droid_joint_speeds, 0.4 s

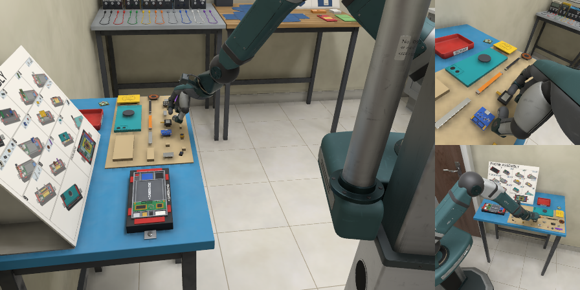R joints -60 43 102 -9 41, 354 578 41, -22 41 -89, 88 47 0, 15, tips 17 26 106, 17 68 108, 6 43 74. Torso joints 600. Base. Camera -580 370 542, 85 7 -53, 9 -100 3

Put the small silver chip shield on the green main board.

[0.00, 0.00, 0.00, 0.00, 0.00, 0.84, 0.000, 0.000, 0.000, 0.000, 0.000, 0.000, 0.000, 0.000, 0.000, 0.000, 0.274, 0.006, 0.112]
